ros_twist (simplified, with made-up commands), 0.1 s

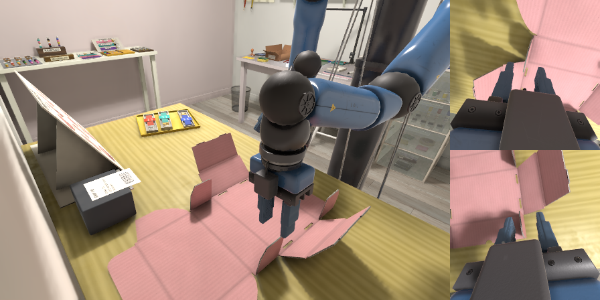R 430 -102 142, 64 -9 -77, -6 -100 8, 38. L 677 122 128, 2 9 -100, -5 -99 -9, 38. Base. Camera 972 285 467, -60 -61 -51, -72 70 2

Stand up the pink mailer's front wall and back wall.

right_twist: {linear: {x: -0.111, y: -0.005, z: -0.209}, angular: {x: -0.03, y: -0.77, z: 0.04}}
right_gripper: {position: 0.038}
left_twist: {linear: {x: 0.019, y: 0.002, z: -0.036}, angular: {x: 0.00, y: 0.09, z: 0.04}}
left_gripper: {position: 0.038}
cmd_vel: {linear: {x: 0.000, y: 0.000}, angular: {z: 0.00}}
